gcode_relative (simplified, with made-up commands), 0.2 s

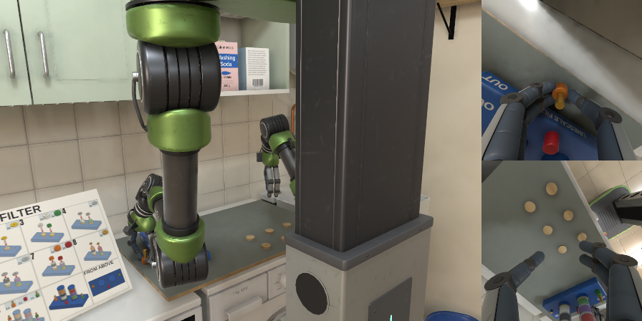R 443 -295 190, 0 0 -100, -87 49 0, 52, tips 0 -35 145, 12 34 147, -12 34 146. L 557 126 35, 0 0 -100, 86 52 0, 16, tips 0 17 146, 12 -18 147, -12 -16 147. Base. Camera -446 494 546, 78 -59 -21, -60 -80 -3

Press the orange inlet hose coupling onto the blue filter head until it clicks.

T1 G91 G1 X0.0 Y0.0 Z0.0 A0.0 B0.0 C0.0 S53.1
T2 G91 G1 X0.0 Y-0.1 Z1.1 A0.0 B0.0 C0.0 S13.2
T2 M100 (thumb) 0.0 -3.0 -2.1
T2 M100 (index) 0.0 1.0 -0.8
T2 M100 (middle) 0.0 1.8 -1.1
